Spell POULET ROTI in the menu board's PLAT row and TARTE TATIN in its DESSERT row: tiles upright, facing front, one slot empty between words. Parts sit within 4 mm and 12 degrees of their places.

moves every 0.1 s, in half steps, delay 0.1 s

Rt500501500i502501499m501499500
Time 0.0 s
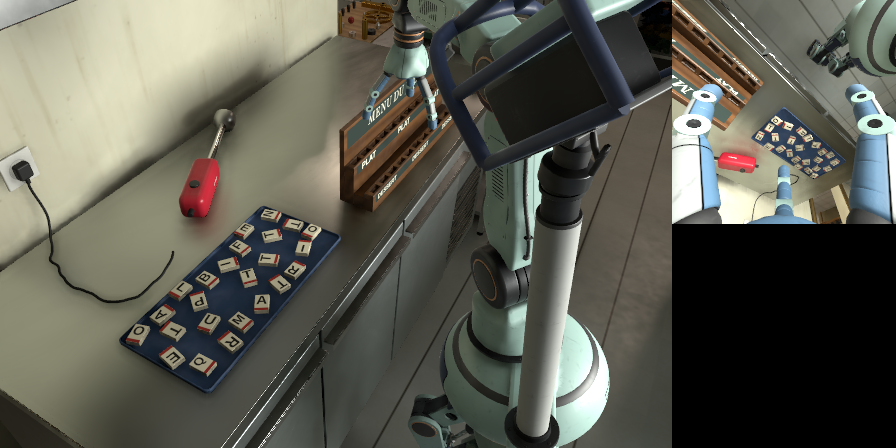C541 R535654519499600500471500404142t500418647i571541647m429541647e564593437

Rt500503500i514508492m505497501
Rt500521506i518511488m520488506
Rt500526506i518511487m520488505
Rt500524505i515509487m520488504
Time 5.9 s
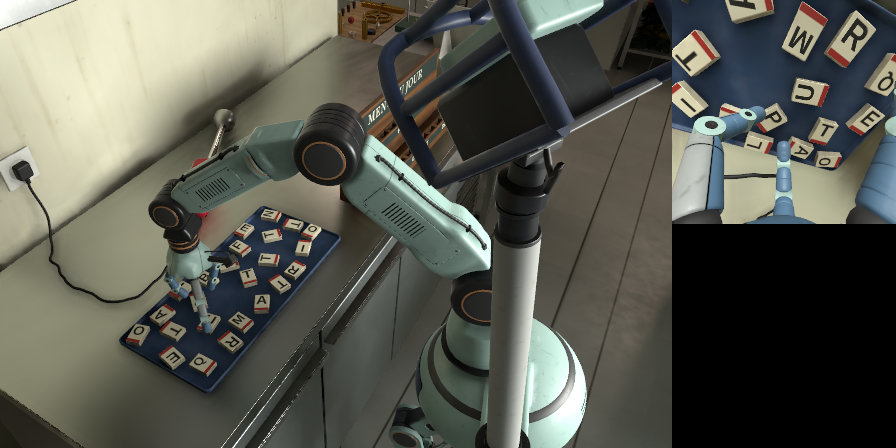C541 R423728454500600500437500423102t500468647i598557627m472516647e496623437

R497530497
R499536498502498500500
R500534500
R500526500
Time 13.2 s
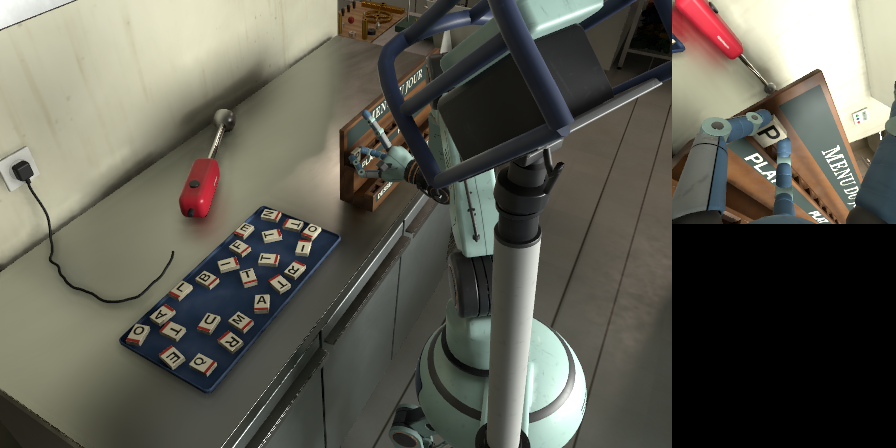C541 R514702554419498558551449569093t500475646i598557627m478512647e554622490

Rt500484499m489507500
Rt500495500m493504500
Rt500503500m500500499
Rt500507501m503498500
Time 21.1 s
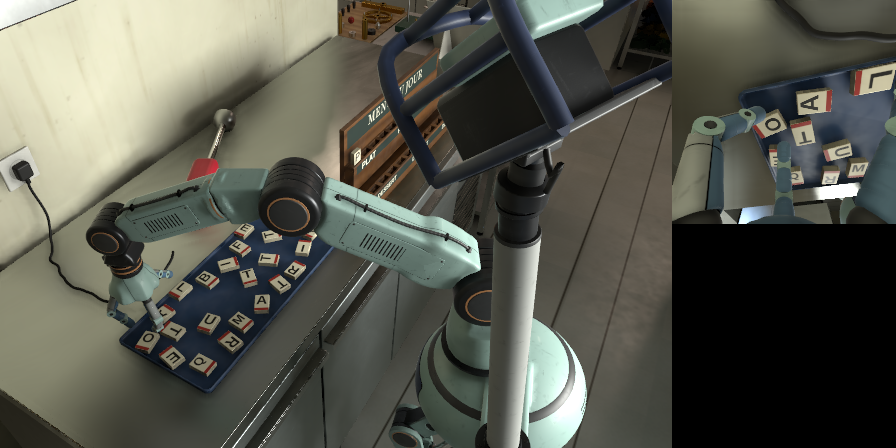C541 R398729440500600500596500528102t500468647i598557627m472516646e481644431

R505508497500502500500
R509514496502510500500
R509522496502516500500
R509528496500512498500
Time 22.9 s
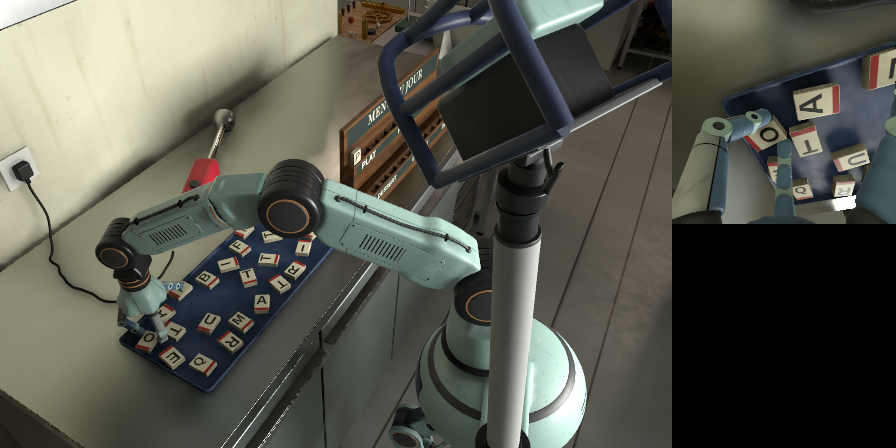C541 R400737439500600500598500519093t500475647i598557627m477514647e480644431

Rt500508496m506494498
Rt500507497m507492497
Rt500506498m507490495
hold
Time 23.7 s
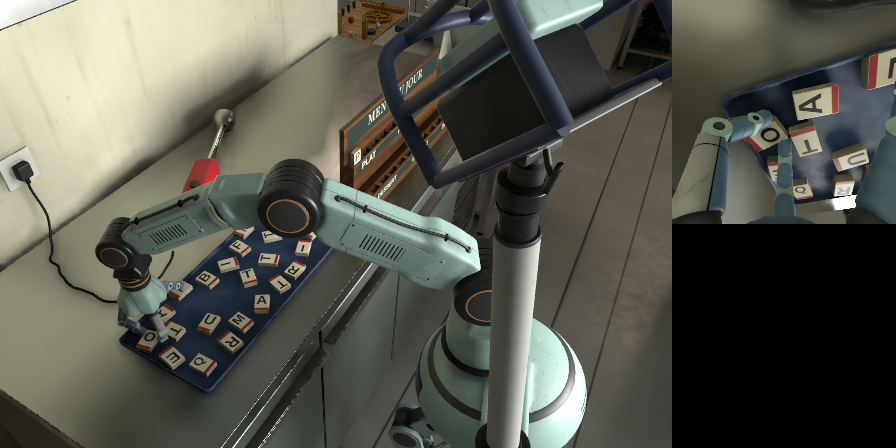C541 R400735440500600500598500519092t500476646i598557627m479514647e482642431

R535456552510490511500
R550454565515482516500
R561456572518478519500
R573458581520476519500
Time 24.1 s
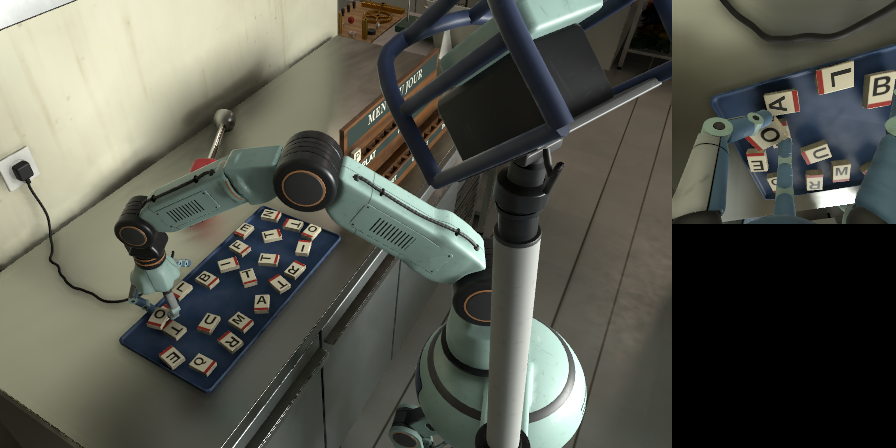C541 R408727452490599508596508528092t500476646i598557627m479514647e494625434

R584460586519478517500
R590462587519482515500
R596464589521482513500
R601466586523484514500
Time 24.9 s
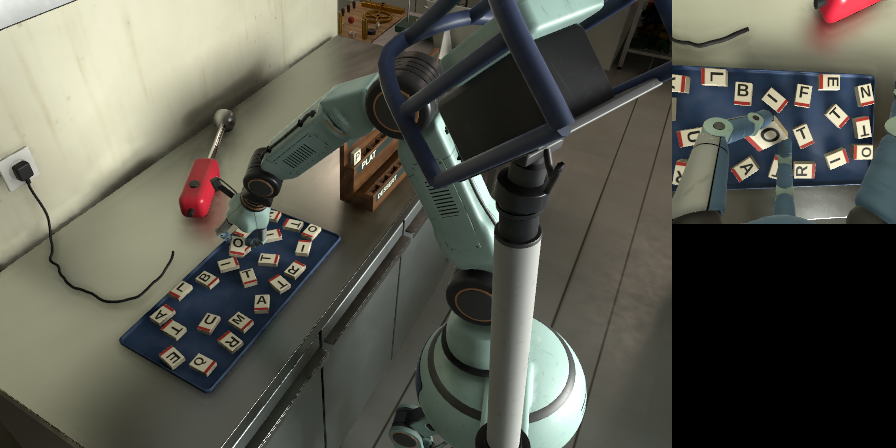C541 R449711490462586533581515557092t500476646i598557627m479514647e531599437

R611474584528492511500
R611474584529494509500
R611472586529496507500
R609472586532498505500
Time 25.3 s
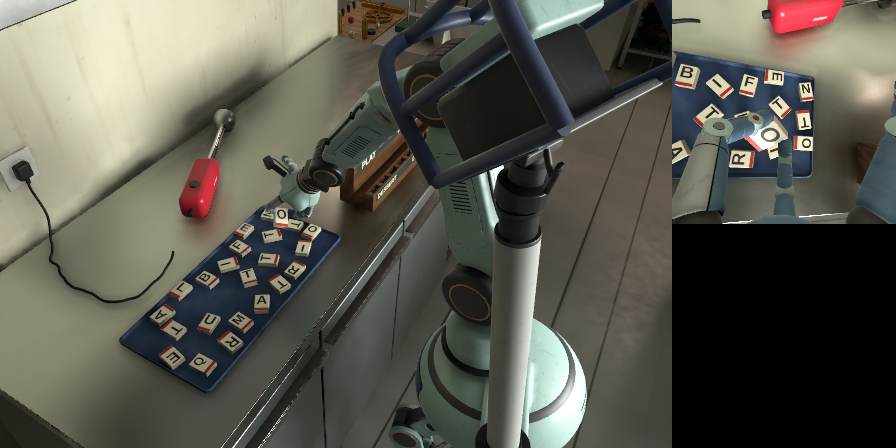C541 R470706506453576545576510564092t500476646i598557627m479514647e540595435

R606476583534498506500
R604476582534498506500
R605478585534498504500
R603478586536496503500
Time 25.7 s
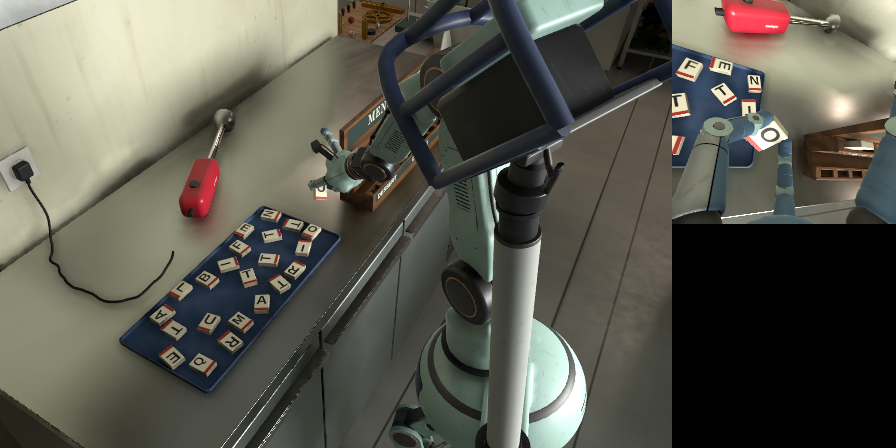C541 R495699526447559561574496567092t500476646i598557627m479514647e546595438

R596480587538494503500
R591482592544490504500
R584486594548484507500
R564490595553476511500
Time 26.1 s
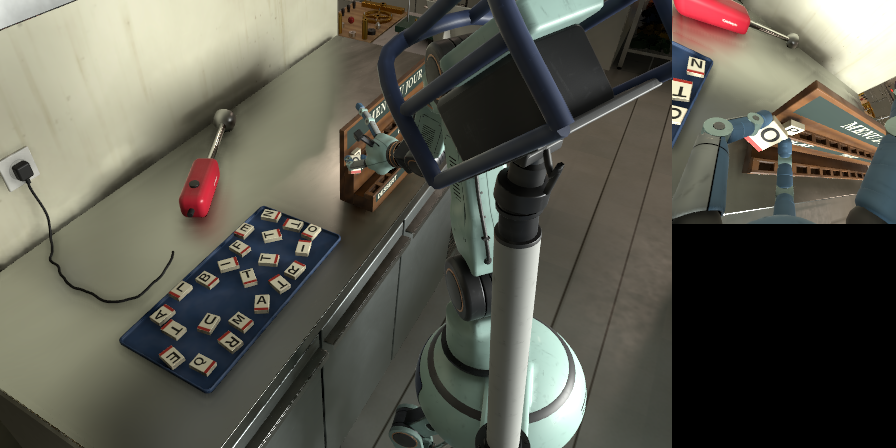C541 R516695545441537572569477568092t500476646i598557627m479514647e550600457

R541498588555470511500
R515506567553468513500
R496512544542470512500
R488516526527480508500
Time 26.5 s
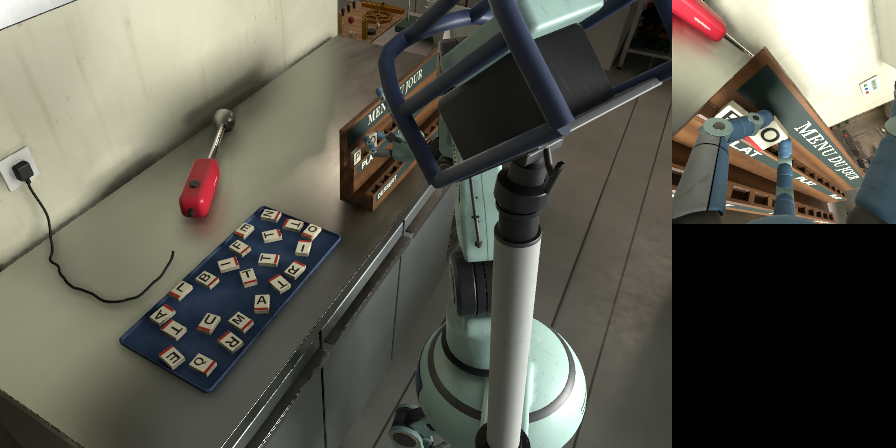C541 R523694561424506565557456570092t500476646i598557627m479514647e558616484

R486516515513490505500
R488510507
R493504502501498502500
R498500501
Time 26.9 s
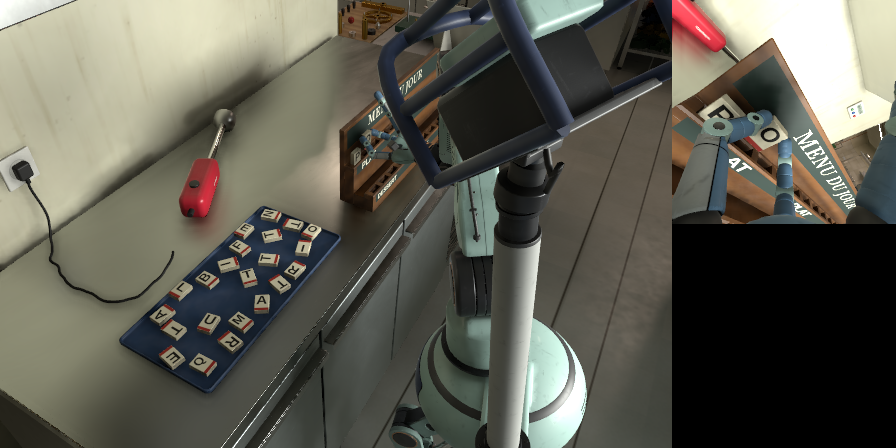C541 R520696564420498560553451569092t500476646i598557627m479514647e558621489

hold
hold
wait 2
R500504500500498500500
R502508500499496498500
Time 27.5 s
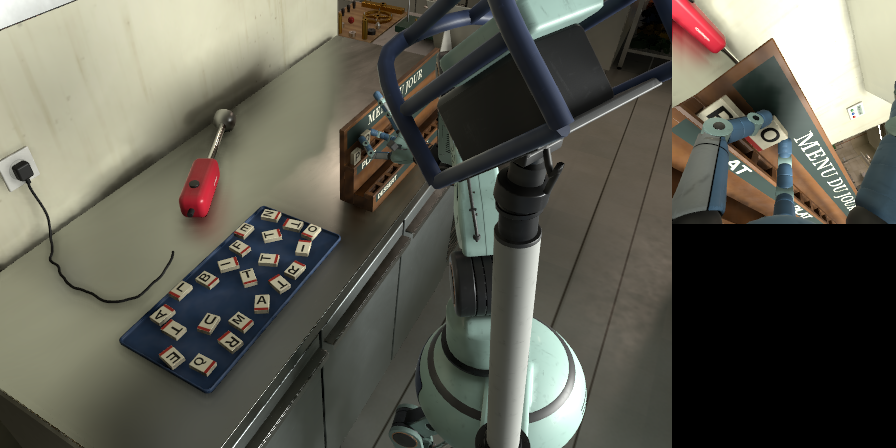C541 R520696564419497559553451570092t500476646i598557627m479514647e558621489

R504514501499496498500
R502518500500496500500
R500522500
R500522500
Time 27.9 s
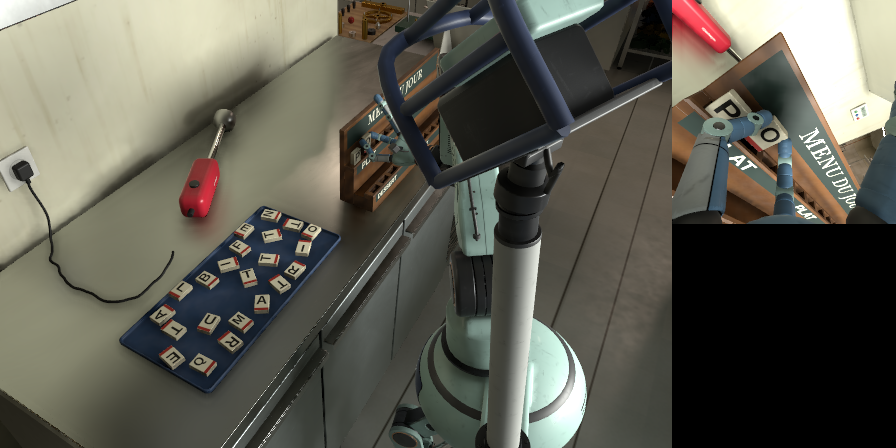C541 R521699564418498557550451571092t500476646i598557627m479514647e559623491

R500516500
R500510500
hold
hold
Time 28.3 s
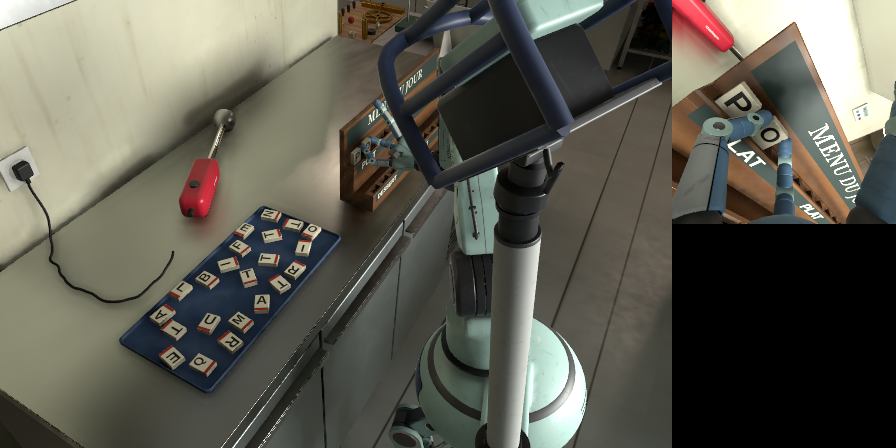C541 R521702564418498557550451571092t500476646i598557627m479514647e559626494

hold
Rt500495501m488507500
Rt500493501m489506499
Rt500491502m490506499
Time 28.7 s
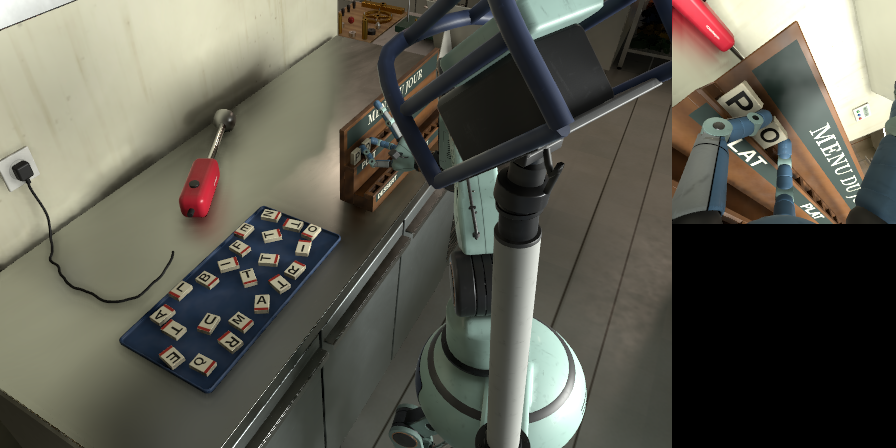C541 R521702564418498557550451571099t500473647i598557627m472517647e559626494

Rt500498500m494504499
Rt500503500m499500501
Rt500505499m502499501
hold
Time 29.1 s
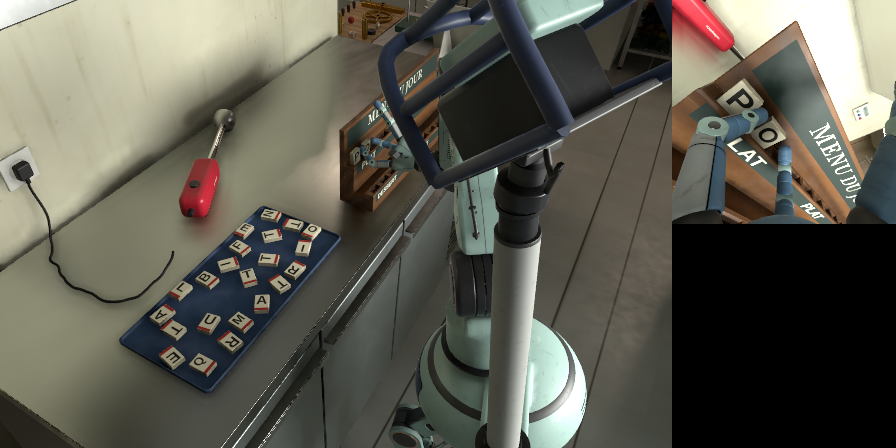C541 R521702564418498557550451571103t500472647i598557627m468520647e559626493

Rm502498500
hold
Rm500499500
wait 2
R506498493498502500500
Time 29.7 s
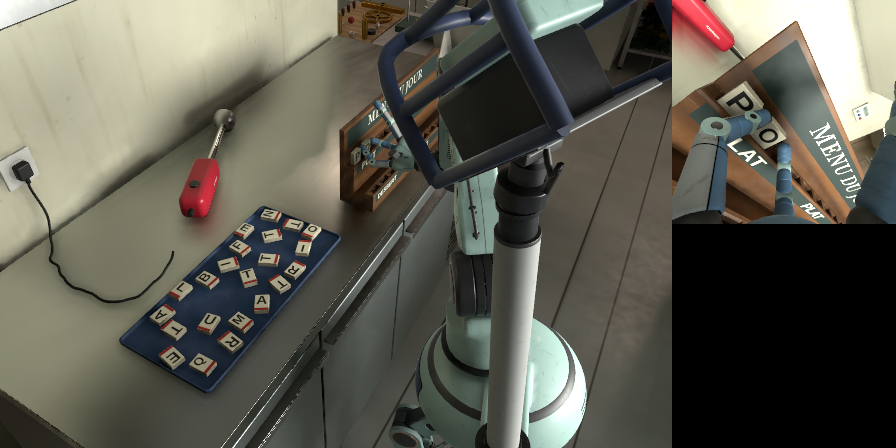C541 R521702564418498557550451571100t500474646i598557627m469518647e559626493

R510496484494504499500
R510492474483512494500
R502488466472518489500
R488486448460524486500
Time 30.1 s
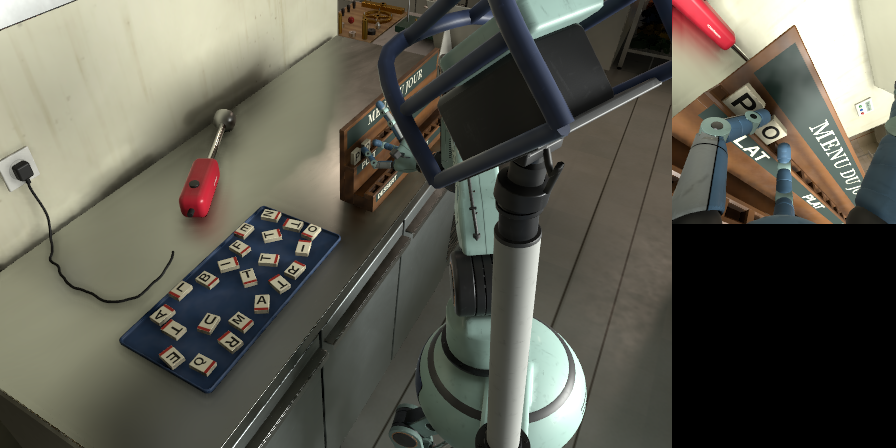C541 R523702560421506562554456572100t500474646i598557627m469518647e558617486

R473488434454530485500
R456492419450530484500
R443498412452526486500
R434506408454522487500
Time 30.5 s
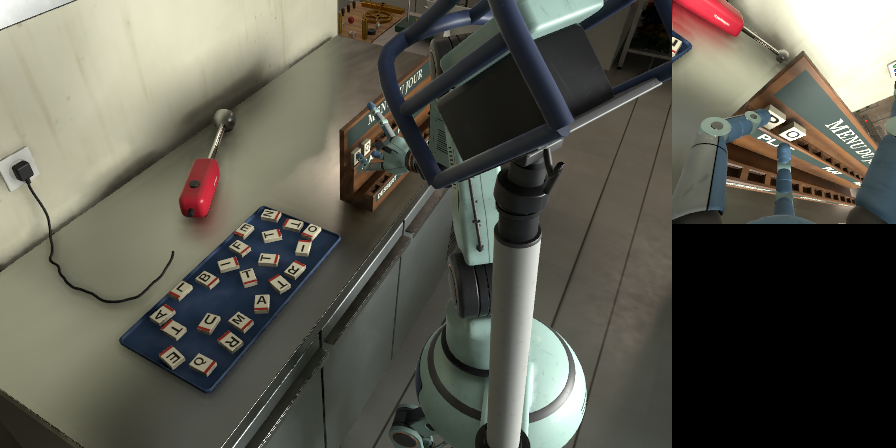C541 R516700546437535569565475572100t500474646i598557627m469518647e548601458

R427512409455518489500
R424516412459516492500
R420518413459514492500
R418522415461512491500
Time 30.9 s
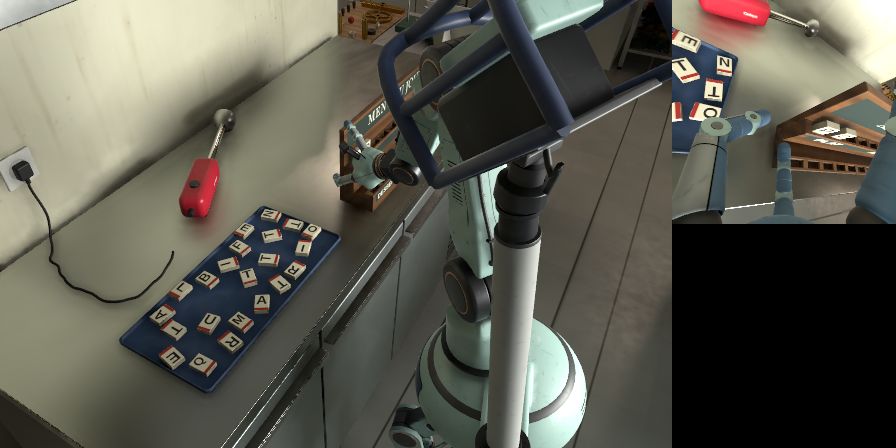C541 R500704526449560562574493567100t500474646i598557627m469518647e545595438

R419522417463512491500
R416526414463512491500
R416526414464512489500
R409530408462512487500
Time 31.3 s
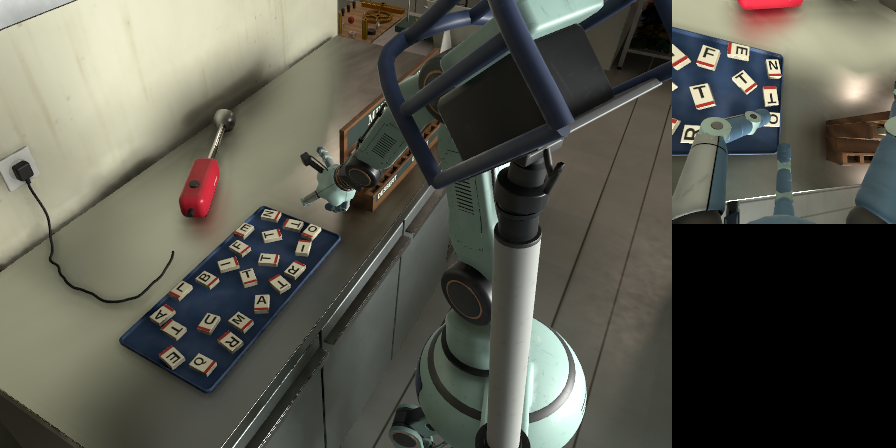C541 R483709507459578547580506559100t500474646i598557627m469518647e543595433

R400534402462512485500
R395536397463514483500
R396534395465516481500
R399532400468516480500
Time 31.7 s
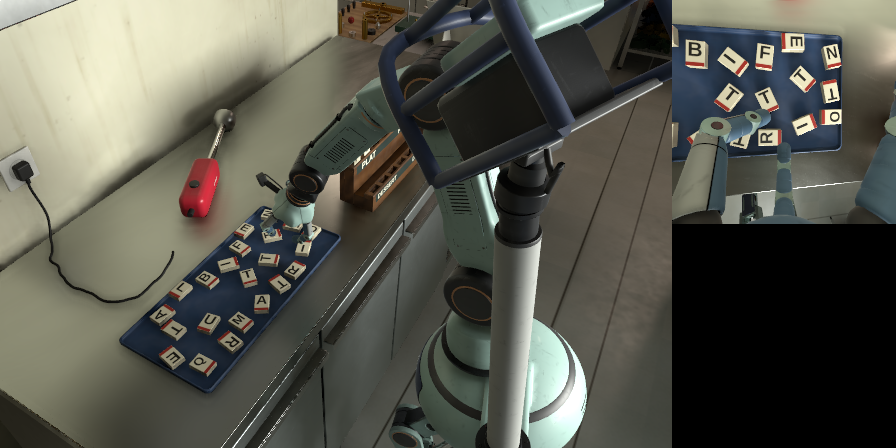C541 R462716486473592528587511548100t500474646i598557627m469518647e530599436

R400534402468516478500
R403534407471520477500
R410532413473522477500
R420532421478516482500
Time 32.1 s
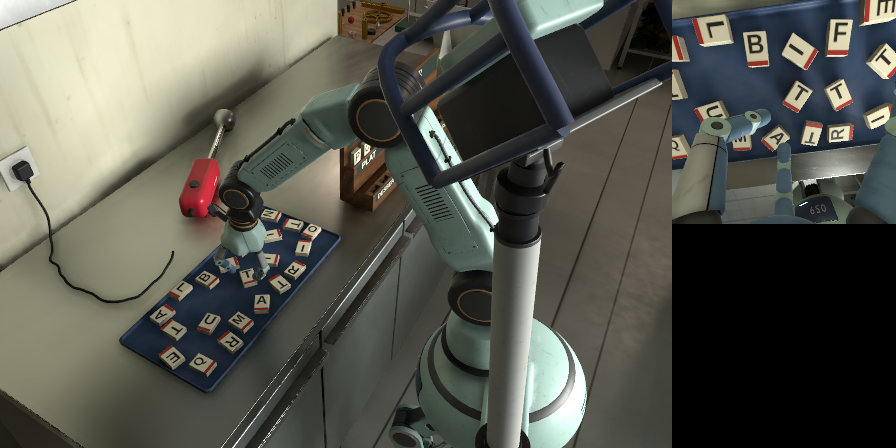C541 R442722464492599509594504533100t500474646i598557627m469518647e510610437

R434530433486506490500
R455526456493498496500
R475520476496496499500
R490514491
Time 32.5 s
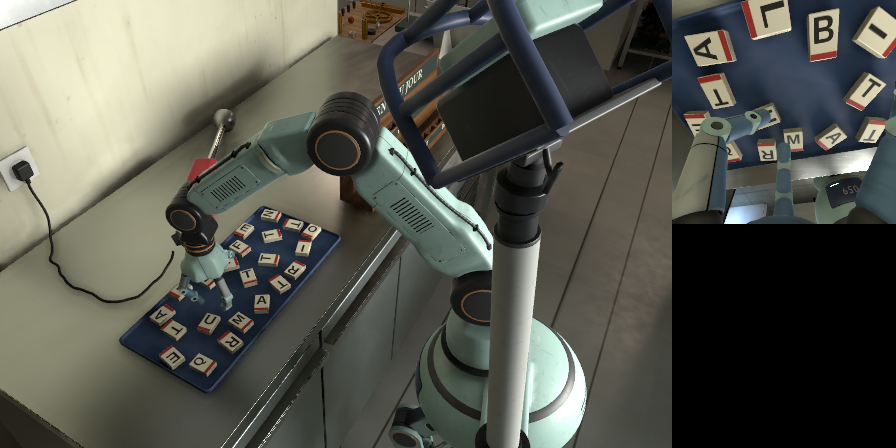C541 R430728451500600500596500529100t500474646i598557627m469518647e500618435

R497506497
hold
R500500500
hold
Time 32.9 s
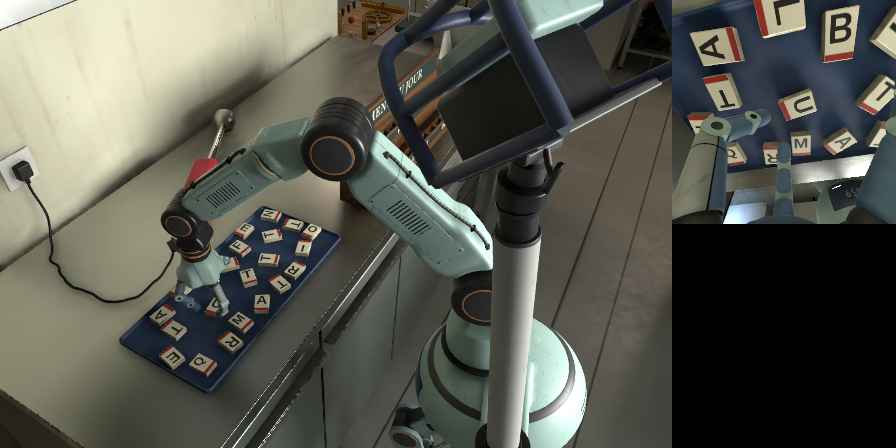C541 R429729450500600500596500529100t500474646i598557627m469518647e499619435

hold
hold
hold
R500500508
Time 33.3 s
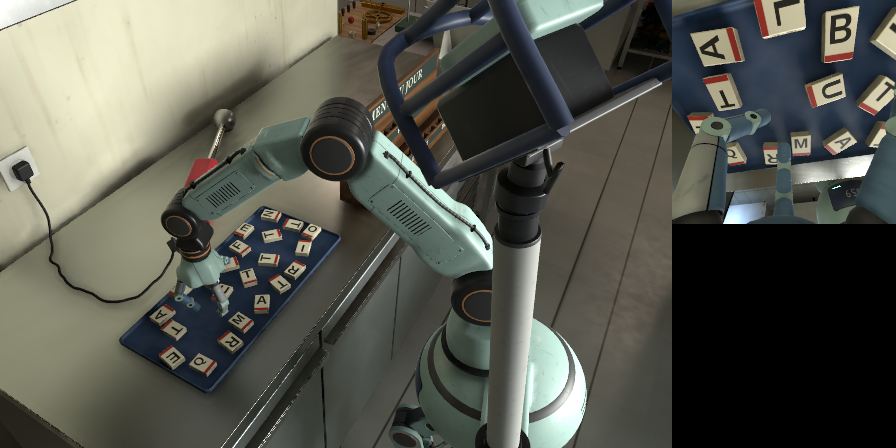C541 R429729450500600500596500529100t500474646i598557627m469518647e499619435

R502500517
R505500530
R509500541
R509500547
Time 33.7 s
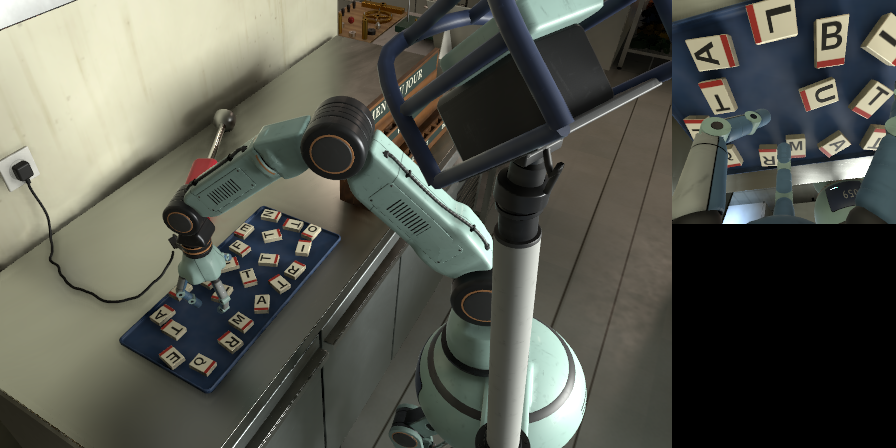C541 R429729455500600500596500530100t500474646i598557627m469518647e500619438

R508500545
R506500534
R504500519502500499500
R502500509
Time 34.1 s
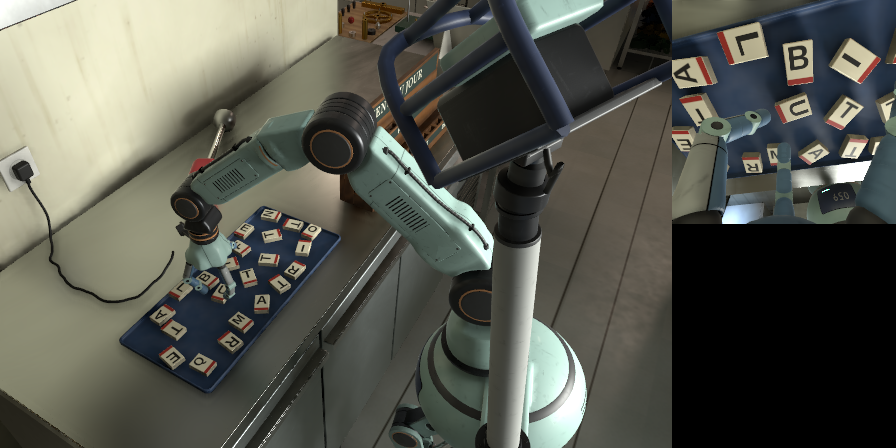C541 R431729463500600500596500529100t500474646i598557627m469518647e500620441

hold
R500500502
hold
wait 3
R487508521504500507500
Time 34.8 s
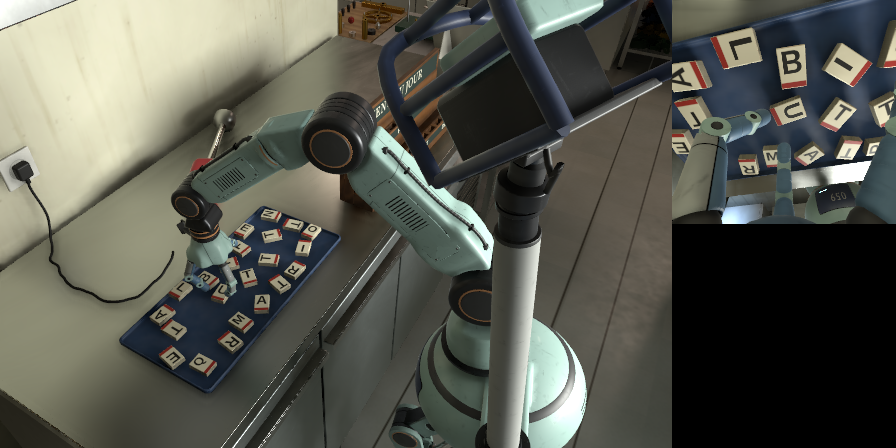C541 R431729464500600501596499529100t500474646i598557627m469518647e500620441

R474516539507500512500
R477520536509500513500
R487518520507500512500
R496514507504500507500
